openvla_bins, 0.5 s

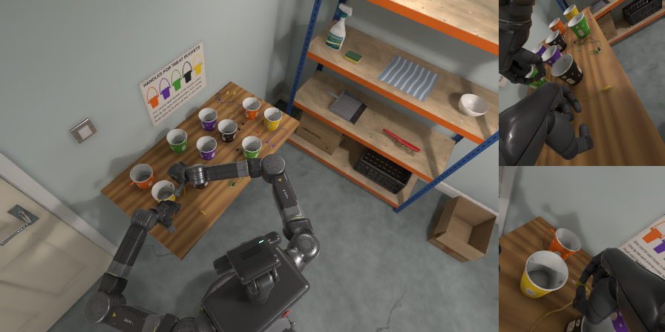R -338 66 1305, -20 42 88, -79 -60 11, 0, tips 18 36 106, 19 54 108, 6 45 63, -10 43 56, -22 41 51. L -332 227 1250, -2 54 84, -42 76 -49, 11, tips 17 -28 106, 18 -66 108, 6 -44 74, -10 -40 66, -21 -39 60. Base. Camera 2143, 7 -52 -85

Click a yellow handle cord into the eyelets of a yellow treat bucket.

137 121 136 132 98 77 0 128 128 128 128 128 128 128 128 128 128 128 128 128 128 128 150 112 134 127 133 137 31 128 128 128 128 128 128 128 128 128 128 128 128 128 128 128 128 128 128
